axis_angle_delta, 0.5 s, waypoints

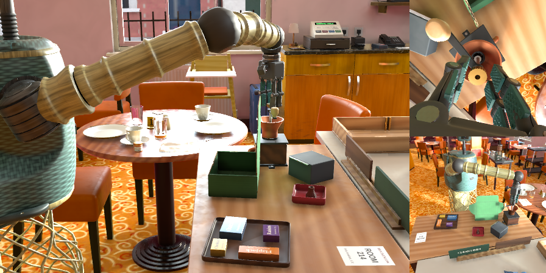R 894 -24 1029, 1 1 -100, -24 97 0, 37. Base. Camera 18 -1481 1408, 37 88 -29, 92 -39 -2

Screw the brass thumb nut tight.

position: -0.1 0.0 0.0; rotation: -0.01 0.00 1.00 61.9
base: 0.0 0.0 0.0
